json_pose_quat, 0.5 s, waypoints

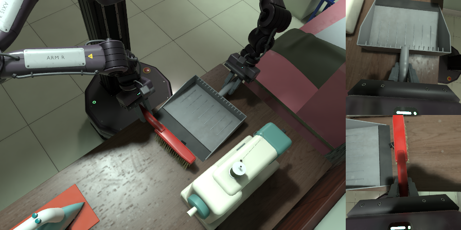R 416 -174 56, 45 3 -89, 8 -100 1, 22. L 504 138 37, 4 -47 -88, -100 -9 0, 22. Camera 776 -419 870, -33 34 -88, 64 77 6
{"right": {"position": [0.416, -0.174, 0.056], "rotation": [0.007, -0.972, -0.040, -0.233], "gripper": 0.022}, "left": {"position": [0.504, 0.138, 0.037], "rotation": [0.165, 0.715, -0.655, 0.180], "gripper": 0.022}}

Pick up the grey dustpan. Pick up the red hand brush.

{"right": {"position": [0.410, -0.094, 0.061], "rotation": [0.010, -0.972, -0.037, -0.234], "gripper": 0.000}, "left": {"rotation": [0.162, 0.714, -0.658, 0.178], "gripper": 0.000}}
